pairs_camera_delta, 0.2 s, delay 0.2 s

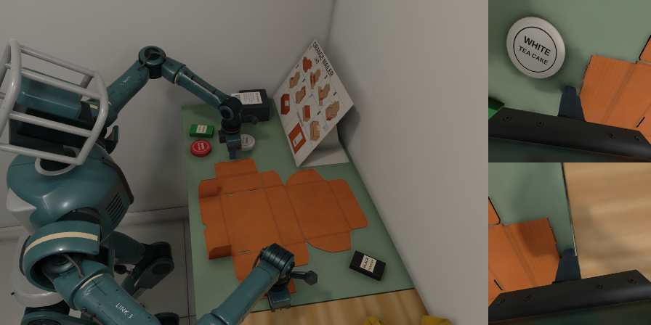R 76 365 1018, 0 70 71, 21 69 -69, 0. L -42 -26 1405, 0 71 71, 21 69 -69, 0. Base. Camera 991, 1 -70 -71

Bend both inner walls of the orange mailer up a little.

R: position x=+1 y=-4 z=+6 rotation rx=+0.0 ry=+0.0 rz=+0.1 grip=+1 | L: position x=+2 y=+5 z=-4 rotation rx=+0.1 ry=+0.0 rz=+0.0 | base forward=+0 left=+0 turn_left=+0.0
